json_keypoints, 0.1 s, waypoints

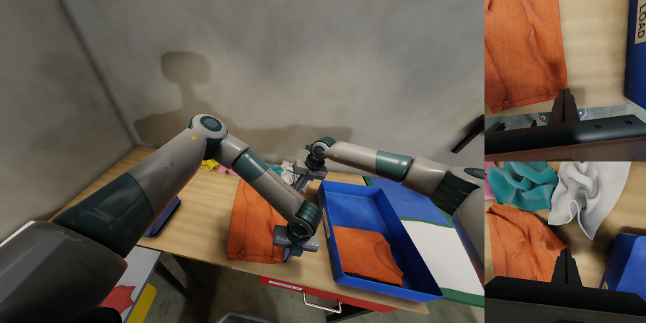R 668 -159 70, 0 18 -98, 0 -98 -18, 2. L 383 -109 35, 0 0 -100, 0 -100 0, 3. Base. Camera 140 12 676, 75 13 -65, 16 -99 0
{"right": {"points": [668.0, -180.2, 188.0, 667.9, -148.3, 71.8, 668.0, -169.9, 68.0]}, "left": {"points": [383.8, -109.6, 155.3, 383.5, -120.6, 35.3, 383.5, -97.9, 35.3]}, "base": [0.0, 0.0, 0.000]}

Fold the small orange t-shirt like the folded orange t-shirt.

{"right": {"points": [665.4, -191.2, 174.5, 665.3, -159.4, 58.2, 665.4, -180.9, 54.4]}, "left": {"points": [380.4, -122.7, 151.0, 379.8, -135.6, 31.1, 379.7, -110.6, 31.0]}, "base": [0.0, -0.4, 0.000]}
